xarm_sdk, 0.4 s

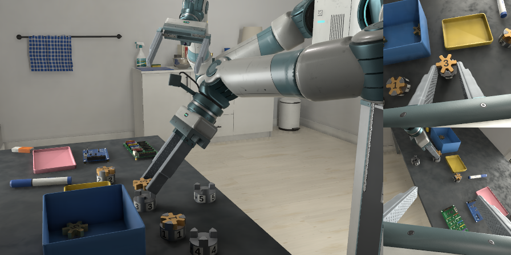R 561 -72 262, 37 66 -66, 92 -37 13, 128. L 649 293 54, 61 9 -79, 14 -99 0, 43. Camera 685 1033 345, -15 -96 -23, -99 16 0
right.set_servo_cartesian([560.5, -72.3, 261.9, 168.5, -47.8, 76.4])
right.set_gripper_position(850)
left.set_servo_cartesian([649.5, 293.0, 53.7, -180.0, -38.3, 8.1])
left.set_gripper_position(284)

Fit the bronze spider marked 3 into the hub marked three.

left.set_servo_cartesian([648.8, 292.9, 45.8, -180.0, -38.3, 8.3])
left.set_gripper_position(248)
